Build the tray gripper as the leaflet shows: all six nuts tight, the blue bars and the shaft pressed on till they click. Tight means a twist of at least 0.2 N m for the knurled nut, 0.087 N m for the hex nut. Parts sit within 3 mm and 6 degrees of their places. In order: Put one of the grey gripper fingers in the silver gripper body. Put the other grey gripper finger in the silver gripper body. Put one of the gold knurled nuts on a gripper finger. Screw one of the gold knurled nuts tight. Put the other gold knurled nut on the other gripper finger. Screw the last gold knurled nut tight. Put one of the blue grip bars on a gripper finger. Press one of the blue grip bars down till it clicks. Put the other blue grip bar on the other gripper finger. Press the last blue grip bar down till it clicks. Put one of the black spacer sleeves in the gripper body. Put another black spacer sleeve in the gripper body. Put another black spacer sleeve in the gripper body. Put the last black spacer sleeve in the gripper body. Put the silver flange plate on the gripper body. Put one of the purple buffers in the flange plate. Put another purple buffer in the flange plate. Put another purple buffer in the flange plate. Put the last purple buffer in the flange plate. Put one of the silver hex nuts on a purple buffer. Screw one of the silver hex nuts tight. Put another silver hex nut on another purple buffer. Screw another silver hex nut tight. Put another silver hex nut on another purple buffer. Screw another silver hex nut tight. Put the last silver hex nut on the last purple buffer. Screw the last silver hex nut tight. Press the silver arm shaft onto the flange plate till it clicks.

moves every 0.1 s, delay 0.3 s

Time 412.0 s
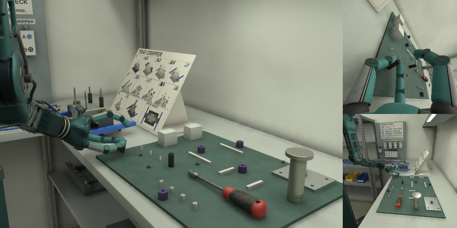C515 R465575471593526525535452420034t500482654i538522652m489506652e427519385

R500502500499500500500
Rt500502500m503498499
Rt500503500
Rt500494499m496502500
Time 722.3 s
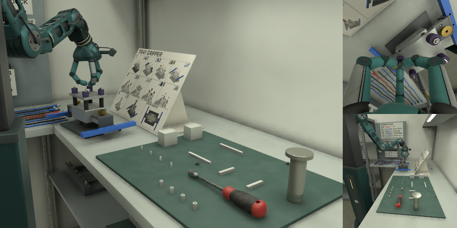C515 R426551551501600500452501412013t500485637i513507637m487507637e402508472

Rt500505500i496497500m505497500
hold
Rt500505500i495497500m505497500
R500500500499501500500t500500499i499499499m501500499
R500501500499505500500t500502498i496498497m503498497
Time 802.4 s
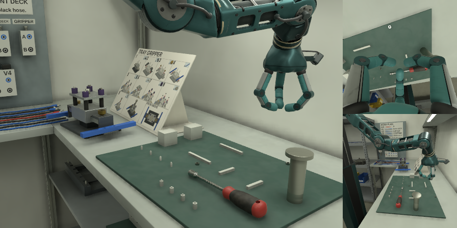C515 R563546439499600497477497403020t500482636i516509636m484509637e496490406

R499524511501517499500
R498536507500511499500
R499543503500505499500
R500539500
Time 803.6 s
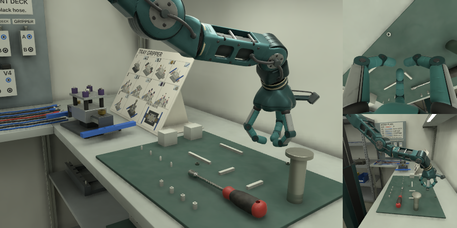C515 R562570445500600500441500419020t500482636i516509636m484509637e492493410

hold
hold
hold
hold
hold
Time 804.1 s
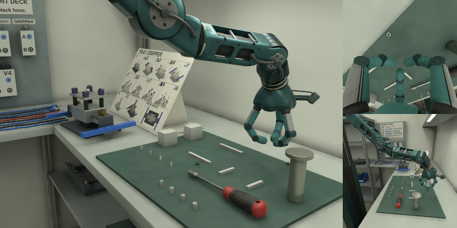C515 R562570445500600500442500419020t500482636i516509636m484509637e492493410

Re498508499
R500499499e496513499
Re496515498
R500499500e497515499
Re497517499
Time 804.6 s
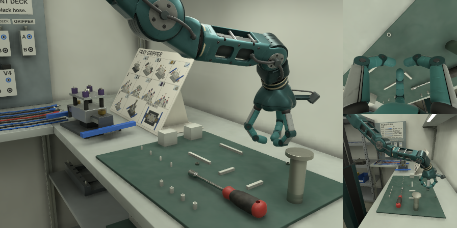C515 R562570445500600500442500419020t500482636i516509636m484509637e492494409

Re497519499
R500499500e498520499
R500499500e499522500
Re499522500
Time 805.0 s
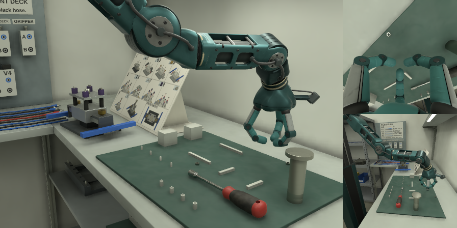C515 R562570445500600500442500419020t500482636i516509636m484509637e490501409

Re500521500
Re501520500
Re501520501
Re502520501
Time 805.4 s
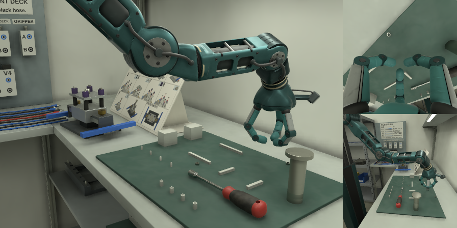C515 R562569445500600500442500419020t500482636i516509636m484509637e490510408

Re503519501
Re503518501
Re504517501
Re504517502
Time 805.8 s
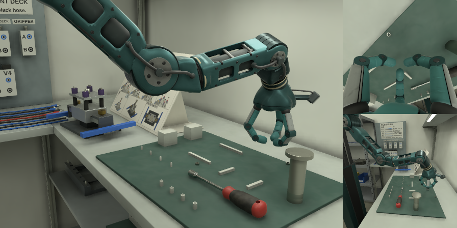C515 R562569445500600500441500419020t500482636i516509636m484509637e490518409

Re504517502
Re504517502
R500501500e505516502
Re505514502
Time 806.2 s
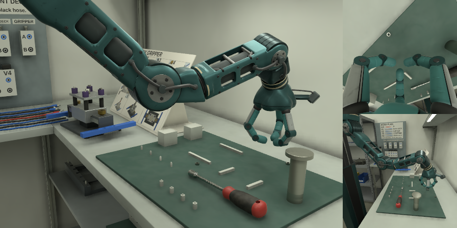C515 R562569445500600500442500419020t500482636i516509636m484509637e491526409

Re504511502
Re503508501
hold
Re502504501
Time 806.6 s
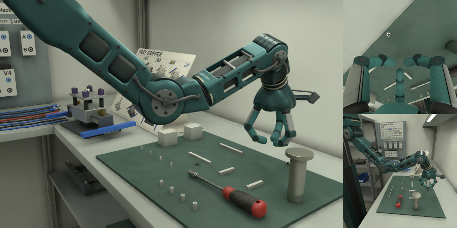C515 R562569445500600500441500419020t500482636i516509636m484509637e493533410

hold
hold
hold
hold
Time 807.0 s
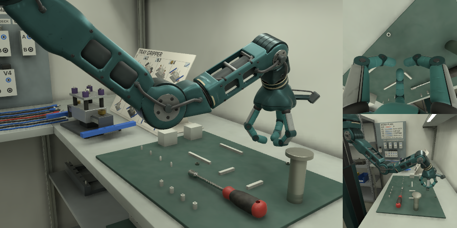C515 R562570445500600500441500419020t500482636i516509636m484509637e494535410

R508504504500501500500
R517506509
R524506512500501500500
R527506513500501500500
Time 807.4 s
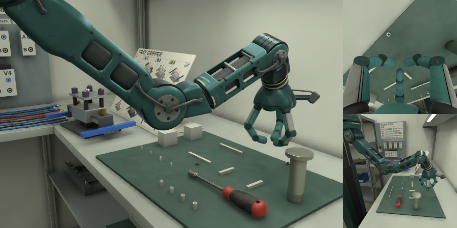C515 R562570445500600500441500419020t500482636i516509636m484509637e494535410

R525505512
R520504509500501499500
R511502505
hold
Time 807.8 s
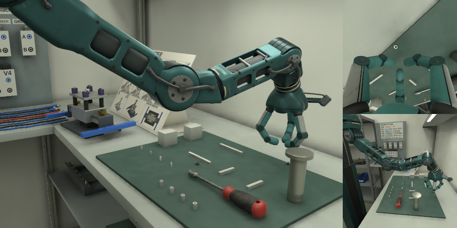C515 R572572450499600500440499420020t500482636i516509636m484509637e500527413

hold
hold
R500508500
R500515500
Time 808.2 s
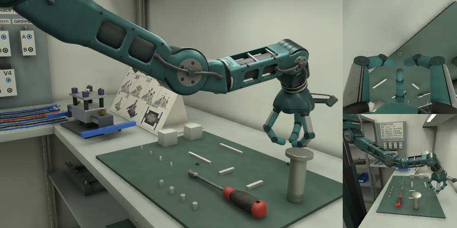C515 R576573452500600500440500420020t500482636i516509636m484509637e504519415

R500522500
R500523500
R500522500
R500518500
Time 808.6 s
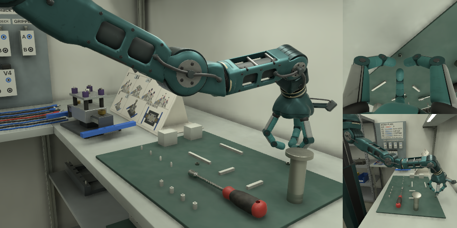C515 R576577452500600500439500420020t500482636i516509636m484509637e504520415

R500514500
R500510500501500500500
R500505500
hold
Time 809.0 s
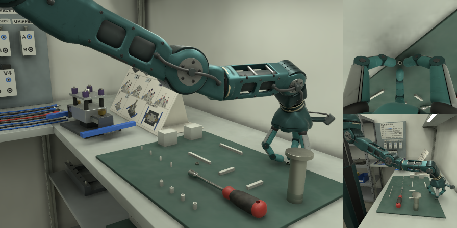C515 R576586452500600500439500420020t500482636i516509636m484509637e504519415

hold
R500502499t500505500i496498500m504498500
hold
Rt500505500
Rt500504501i496498501m504498501
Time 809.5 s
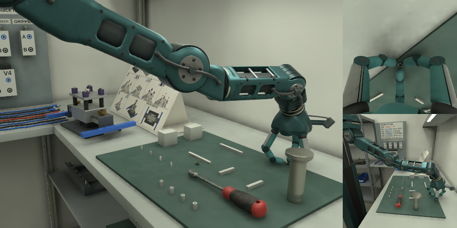C515 R576587452500600500439500420020t500482636i516509636m484509636e505518415

Rt500504501i496498501m504498501
Rt500504501
R499503501t500500499i499500499m501500499
Rt500501498i497498497m503498497
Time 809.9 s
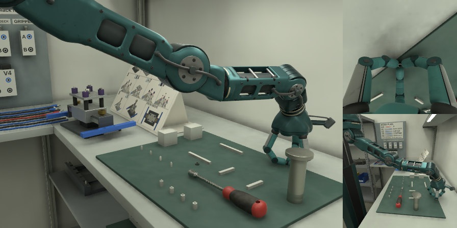C515 R576587452500600501439500420009t500488636i511506636m489507636e505518415

Rt500502497i496498496m504498496
R499501500
R499497500t500502499i496498498
R499491500m503498498
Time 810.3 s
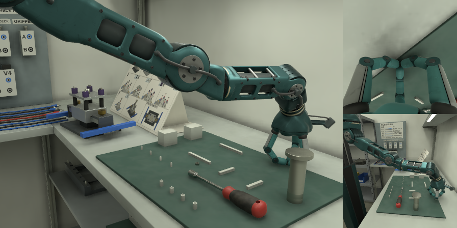C515 R576587452500600500439500420007t500489636i510506636m490506636e505518415

R500485500
R500477500
R500468500
R496467500500499500500
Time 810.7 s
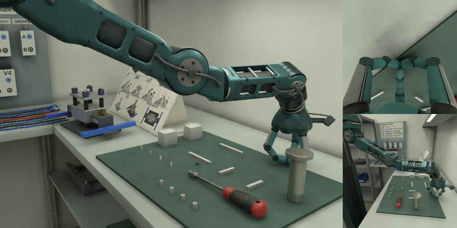C515 R576585452500600500440500420005t500490636i509505636m490506635e504519415

R489473500500498500500
R480483499500498500500
R472492499499497500500
R466498499499496501500
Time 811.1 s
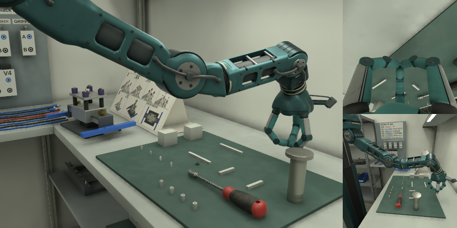C515 R575573452500600501440501420005t500490636i509505636m490506635e503521414

R461499499500495501500
R458499499500495501500
R454500499500494501500
R450500500500494501500
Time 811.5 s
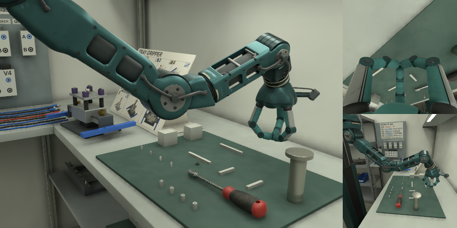C515 R563569451501600500444501417005t500490636i509505636m490506635e496531413

R448499500500494501500
R447499499499493501500
R446499499499493501500
R446499500500493501500
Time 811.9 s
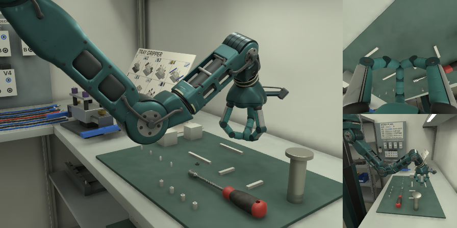C515 R544569451501600501451501413005t500490636i509505636m490506635e485543412

R446499500500494501500
R447499499499494501500
R448499499499493501500
R455500500500494501500m502498499
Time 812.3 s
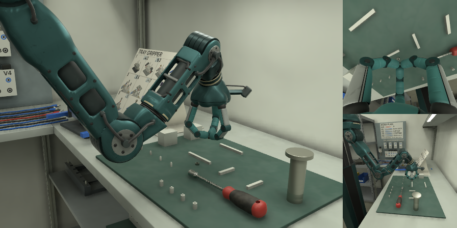C515 R522568451501600501459501409005t500490636i509505636m490506635e472552410

R466500500500496501500
R480500500
R492500500500499501500
hold
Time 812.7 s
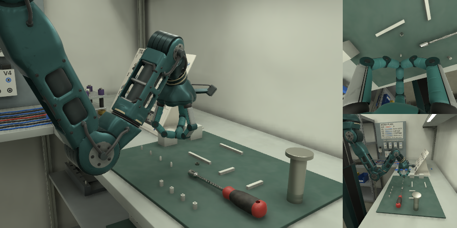C515 R502568451501600501467501406005t500490636i509505636m490506635e460558407

hold
R500500501
hold
hold
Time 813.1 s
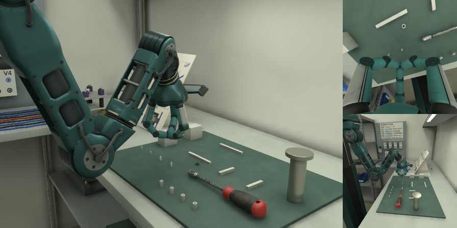C515 R498568451501600500468501405005t500490636i509505636m490506636e457559406

R500501500e497496497
Re494493495
Re492490494
Re492490494
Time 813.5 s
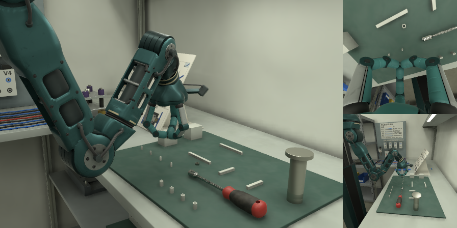C515 R498568451500600500468501405005t500490636i509505636m490506636e457559407

Re491488493
Re491486492
Ri497498497e490485492
Ri497498497e490484492
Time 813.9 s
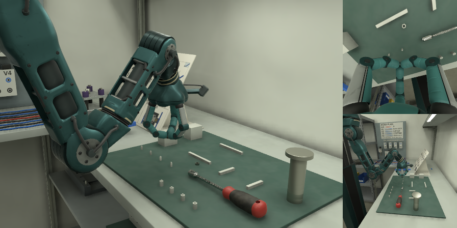C515 R498568451500600500468500405005t500490636i509505636m490506636e454555404

Re490483492
Re490482492
Re491481492
Re491481493
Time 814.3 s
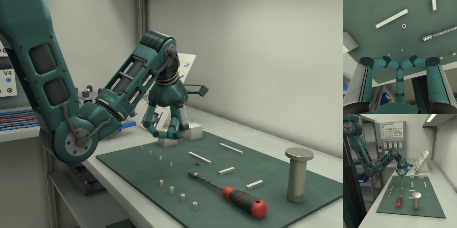C515 R498568451500600500468500405005t500490636i509505635m490506636e450549401

Re492481493
Re492481494
Re493480494
Re493480495
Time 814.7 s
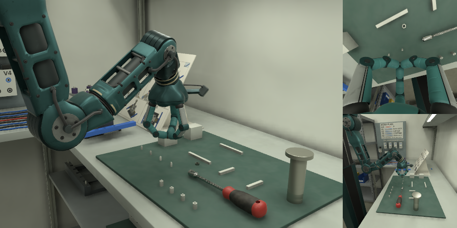C515 R498568451500600500468500405005t500490636i509505635m490506636e447542398

Re494480495
Re495480496
Re495480496
Ri497497498e496480497
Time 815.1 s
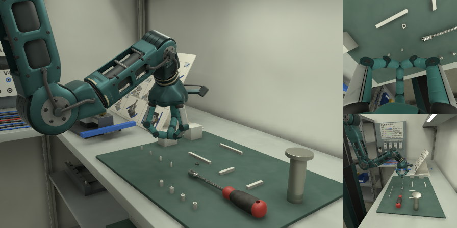C515 R498568451500600500468500405005t500490636i509505635m490506636e444533396

Ri497497498m502498499e496480497
R500499500i497497498e498484498
Ri497497498e498488499
Ri497497497m502498498
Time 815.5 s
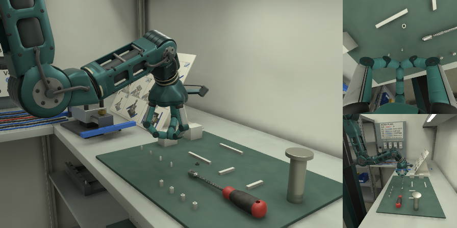C515 R498568451500600500468500405005t500490636i509505635m490506636e442525395

Ri497497497m502498498e499494499
Ri497497497m502498498
Ri497497497m502498498
Ri497497497m502498498
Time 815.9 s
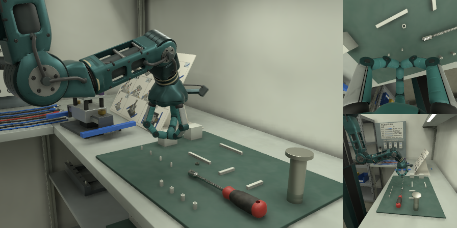C515 R498568451500600500468500405005t500490636i509505636m490506636e441520394

Rt500501499i499498498m501498499
Ri499498498m501498499
Ri499498498m501498499
Ri499498499m501498499 B500500498
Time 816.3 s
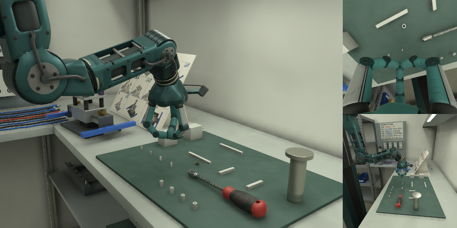C515 R498568451500600500468501405005t500490636i509505636m490506636e441519394

Ri498498499m501498499 B500500491
Ri498498499m501498499 B500500480
Ri498498499m501498499 B500500469
R501499499i498498498m501498498 B500500459
